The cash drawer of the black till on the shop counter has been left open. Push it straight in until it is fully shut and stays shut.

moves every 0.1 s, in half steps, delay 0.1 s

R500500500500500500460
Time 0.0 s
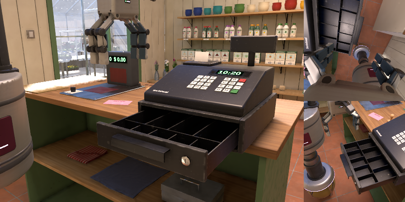C515 R485517401500600500440500420120e417406403

R500504496500494500460
R499512487500482500460
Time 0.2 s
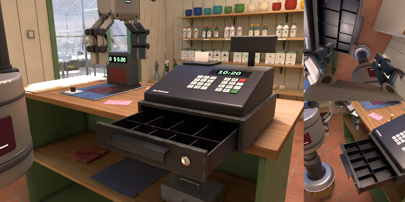C515 R485517401500600500440500420118e417406403

R499522478500470500460
R499530473500464500460
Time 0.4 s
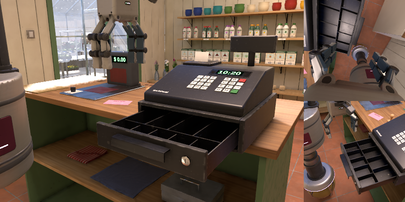C515 R484518399500600500447500415105e418406402

R500536470500460500460
R500540465500458500460
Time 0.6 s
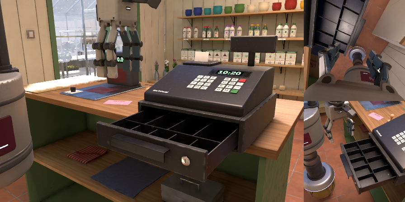C515 R484522396500600500459500409086e419407401

R500544465500458500460
R499546467500460500460
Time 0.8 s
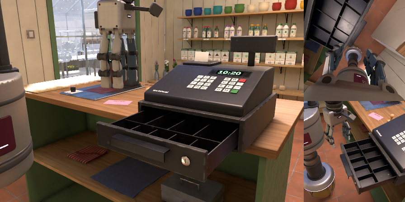C515 R484526392500600500473500404067e422408400

R498548469498460499460
R500550470498458499460
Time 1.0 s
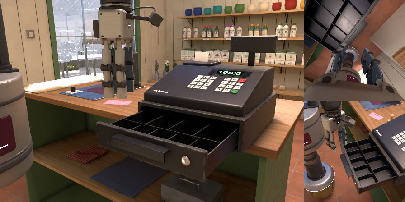C515 R484531389500600501487501401049e425410398

R499552471500458500460
R500552474500460500465
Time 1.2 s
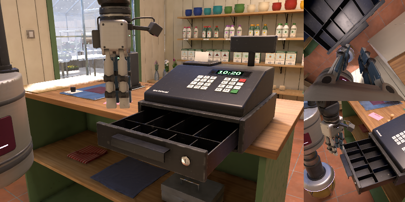C515 R484536386500600500502500400031e428412396

R501552478500460500500
R500554480498458499500
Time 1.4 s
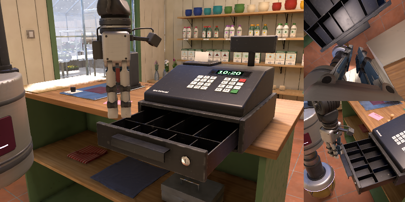C515 R484541384500600500516500401013e431414394

R501556483498458499500
R502556486500458500500
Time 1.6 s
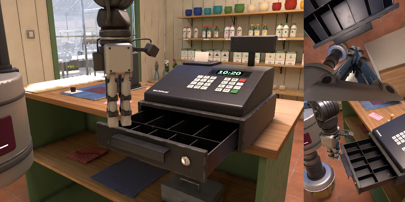C515 R484547382500600500530500405000e434417392

R502552490500458500500
R501550492501458498500
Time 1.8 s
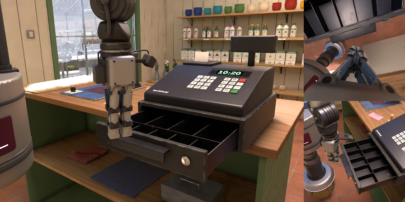C515 R484553380499600500544501410000e438420391

R501548494501458498500
R502546496500460500500
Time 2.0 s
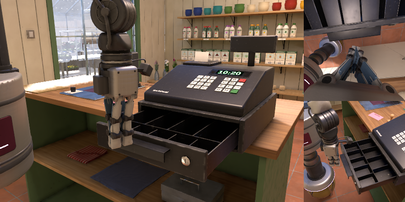C515 R485558380500600500557500418000e441423390

R503540499498462499500
R502534501498464499500
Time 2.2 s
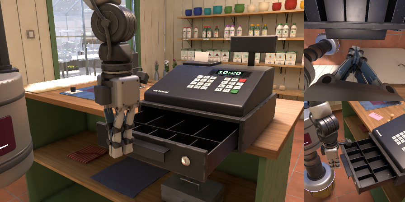C515 R485562379500600500568501427000e444427389

R502526501500472500500
R502520501500482500500
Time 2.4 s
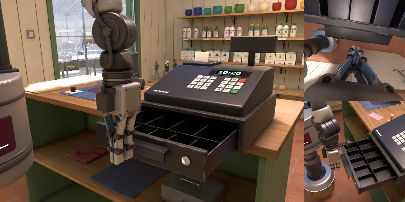C515 R485566379500600500576500435000e446429388

R502514501500490500500
hold
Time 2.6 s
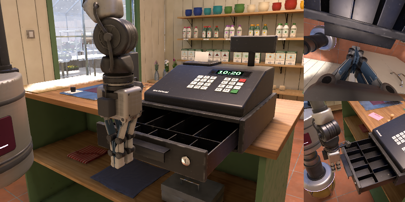C515 R485568379500600500580500440000e447431388

hold
R501500503
R508500512
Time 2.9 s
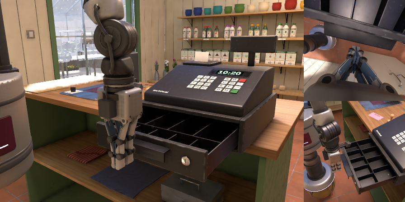C515 R485568379500600500580500441000e448431388

R519500526
R531500544
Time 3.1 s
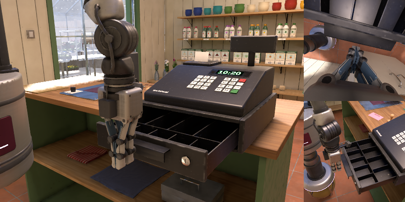C515 R486568380500600500580500440000e448431389

R543500558
R555500574
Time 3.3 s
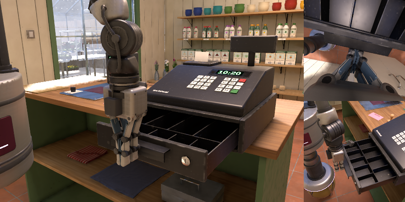C515 R489568384500600500580500440000e449432391

R565500587
R569500593
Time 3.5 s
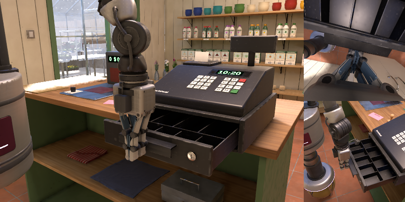C515 R494568391499600500580500440000e451434396

R568500590
R561500581
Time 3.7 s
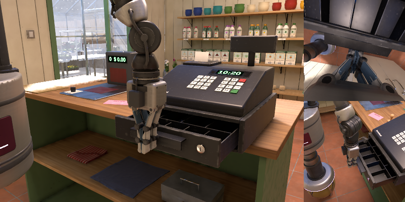C515 R500568400499600500580500440000e453437402

R552500571
R541500555
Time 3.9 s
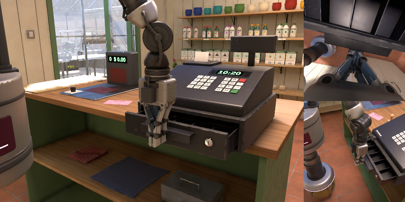C515 R507568409499600500580500440000e455440407

R534500543
R525500533
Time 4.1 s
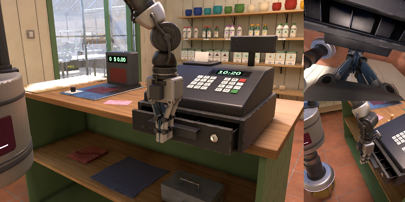C515 R511568415499600500580500440000e457443410

R519500526
R514500519
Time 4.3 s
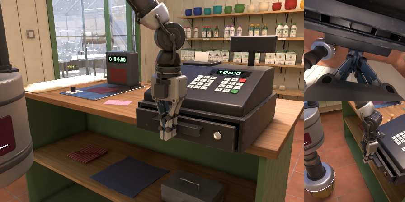C515 R514568418500600500580500440000e458444412

R511500514
R506500507
